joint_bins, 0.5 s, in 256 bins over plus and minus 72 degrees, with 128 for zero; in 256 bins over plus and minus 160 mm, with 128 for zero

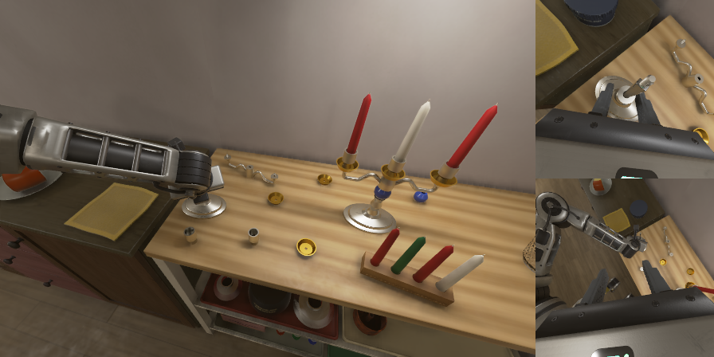R joints 136 29 -82 101 -58 78 28, 345 12 484, 32 46 -83, 82 -58 0, 60. L joints 98 24 -124 100 -130 66 110, 541 139 66, 58 19 -79, 30 -95 -1, 39. Torso joints 374. Base. Head -5 43. Camera 123 -7 478, 73 -6 -68, -8 -100 0

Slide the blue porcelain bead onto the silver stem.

123 141 126 133 126 129 119 121 136 130 129 138 133 133 130 90 129 128 128 128 128 128
